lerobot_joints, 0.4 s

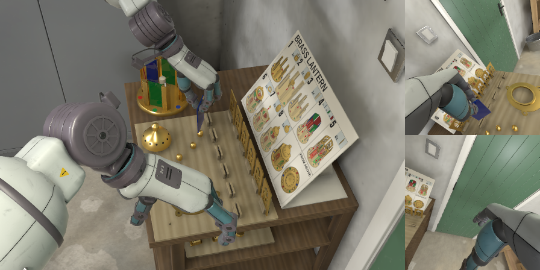R joints 79 97 -54 132 67 -81 64, 492 -488 429, 0 -1 -100, 90 -44 0, 119, tips 21 -14 152, 30 130 154, 6 130 155. L joints 110 32 -117 109 49 -42 61, 681 -33 206, 9 2 -100, -78 62 -6, 0, tips 22 -48 153, 29 -66 153, 6 -65 154. Torso joints 543. Base. Camera 382 -878 1109, 22 62 -75, 95 -32 2
{"right_j1.pos": 78.9, "right_j2.pos": 96.7, "right_j3.pos": -53.8, "right_j4.pos": 132.3, "right_j5.pos": 67.4, "right_j6.pos": -80.8, "right_j7.pos": 63.8, "right_grip.pos": 100, "right_thumb_x.pos": 21.3, "right_thumb_y.pos": -13.6, "right_thumb_z.pos": 151.9, "right_index_x.pos": 29.9, "right_index_y.pos": 129.6, "right_index_z.pos": 153.6, "right_middle_x.pos": 5.8, "right_middle_y.pos": 130.3, "right_middle_z.pos": 154.5, "left_j1.pos": 110.4, "left_j2.pos": 31.6, "left_j3.pos": -116.6, "left_j4.pos": 108.5, "left_j5.pos": 48.5, "left_j6.pos": -41.6, "left_j7.pos": 60.8, "left_grip.pos": 0, "left_thumb_x.pos": 21.8, "left_thumb_y.pos": -47.8, "left_thumb_z.pos": 152.5, "left_index_x.pos": 29.1, "left_index_y.pos": -65.8, "left_index_z.pos": 153.5, "left_middle_x.pos": 5.9, "left_middle_y.pos": -65.1, "left_middle_z.pos": 154.2, "t1.pos": 543.4, "forward.pos": 0.0, "left.pos": 0.0, "turn_left.pos": 0.0}

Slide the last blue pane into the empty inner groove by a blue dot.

{"right_j1.pos": 79.0, "right_j2.pos": 96.7, "right_j3.pos": -53.7, "right_j4.pos": 132.3, "right_j5.pos": 67.4, "right_j6.pos": -81.0, "right_j7.pos": 63.7, "right_grip.pos": 100, "right_thumb_x.pos": 21.2, "right_thumb_y.pos": -13.5, "right_thumb_z.pos": 151.9, "right_index_x.pos": 30.0, "right_index_y.pos": 129.5, "right_index_z.pos": 153.6, "right_middle_x.pos": 5.7, "right_middle_y.pos": 130.2, "right_middle_z.pos": 154.5, "left_j1.pos": 119.0, "left_j2.pos": 42.0, "left_j3.pos": -125.6, "left_j4.pos": 111.1, "left_j5.pos": 66.1, "left_j6.pos": -26.6, "left_j7.pos": 30.7, "left_grip.pos": 0, "left_thumb_x.pos": 23.8, "left_thumb_y.pos": -69.1, "left_thumb_z.pos": 144.1, "left_index_x.pos": 28.8, "left_index_y.pos": -53.9, "left_index_z.pos": 148.6, "left_middle_x.pos": 6.5, "left_middle_y.pos": -57.0, "left_middle_z.pos": 150.0, "t1.pos": 543.0, "forward.pos": 0.0, "left.pos": -0.1, "turn_left.pos": 0.0}
